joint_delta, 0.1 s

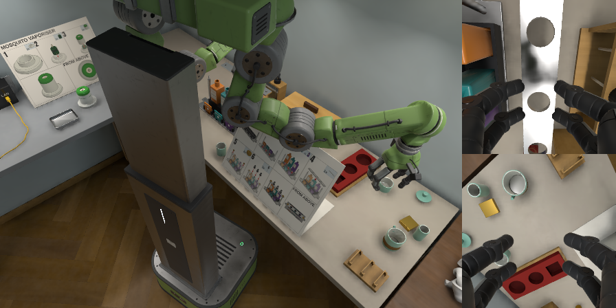R joints 69 -14 70 60 113 156 -87, 228 -579 236, 0 0 -100, -65 76 0, 56, tips 18 -36 146, 18 36 147, -18 36 147, -18 -36 146. L joints -9 1 45 60 131 133 -54, 530 124 152, 1 0 -100, 97 -25 1, 31, tips 18 23 146, 18 -24 146, -18 -24 146, -18 23 146. Torso joints 830. Base. Camera -528 -538 1039, 54 38 -75, 57 -82 -1

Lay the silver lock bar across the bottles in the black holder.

R501498502501500500499501t500500500i500500500m500500500r500499500 L496394611544423605427485t500469485i500543475m500543476r500456475 B500500500
